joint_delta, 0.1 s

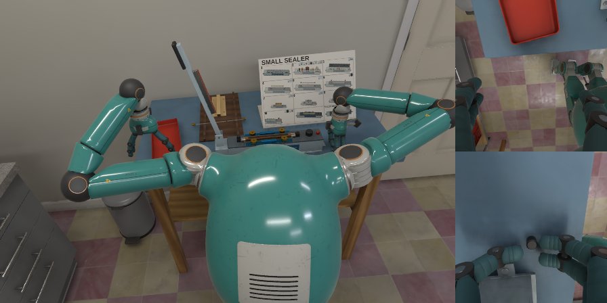R joints 114 94 -77 131 105 -85 -125, 383 -260 8, -7 1 -100, -99 -14 7, 18, tips 0 -18 129, 12 17 131, -12 16 130. L joints 127 147 -55 137 -45 115 -60, 183 403 173, 0 0 -100, 0 -100 0, 126, tips 0 75 145, 12 -74 147, -12 -74 147. Torso joints 355. Base. Camera -554 28 826, 74 11 -66, 8 -99 -8

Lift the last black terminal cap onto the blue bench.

R511503510497516486499500t500500500i500500500m500501500 B500500500
